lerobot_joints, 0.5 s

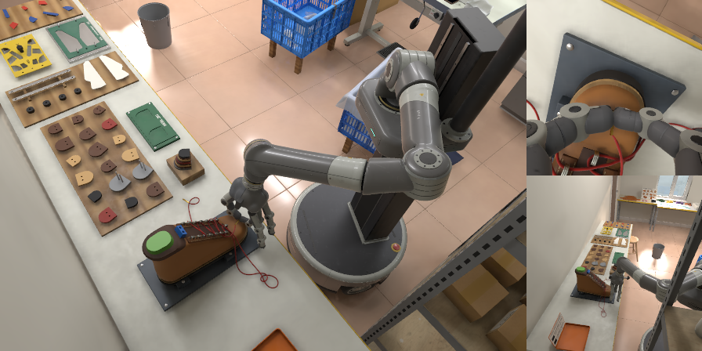R joints -75 85 -78 108 -55 -83 32, 603 219 71, 21 10 -97, -71 70 -8, 0, tips 0 -12 158, 30 100 174, 0 7 160, -30 101 173. Torso joints 866. Base. Camera 701 771 1128, -16 -55 -82, -98 21 5
{"j1.pos": -74.8, "j2.pos": 85.1, "j3.pos": -78.1, "j4.pos": 107.8, "j5.pos": -55.0, "j6.pos": -83.1, "j7.pos": 32.0, "grip.pos": 0, "thumb_x.pos": 0.0, "thumb_y.pos": -12.0, "thumb_z.pos": 158.3, "index_x.pos": 30.3, "index_y.pos": 100.2, "index_z.pos": 173.6, "middle_x.pos": 0.0, "middle_y.pos": 7.4, "middle_z.pos": 160.3, "ring_x.pos": -30.3, "ring_y.pos": 101.0, "ring_z.pos": 173.2, "t1.pos": 866.0, "forward.pos": 0.0, "left.pos": 0.0, "turn_left.pos": 0.0}

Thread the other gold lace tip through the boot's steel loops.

{"j1.pos": -74.8, "j2.pos": 85.1, "j3.pos": -78.0, "j4.pos": 107.8, "j5.pos": -55.0, "j6.pos": -83.1, "j7.pos": 32.0, "grip.pos": 4, "thumb_x.pos": 0.0, "thumb_y.pos": -15.5, "thumb_z.pos": 158.4, "index_x.pos": 30.3, "index_y.pos": 111.2, "index_z.pos": 167.6, "middle_x.pos": 0.0, "middle_y.pos": 13.6, "middle_z.pos": 160.5, "ring_x.pos": -30.3, "ring_y.pos": 111.5, "ring_z.pos": 167.2, "t1.pos": 866.0, "forward.pos": 0.0, "left.pos": 0.0, "turn_left.pos": 0.0}
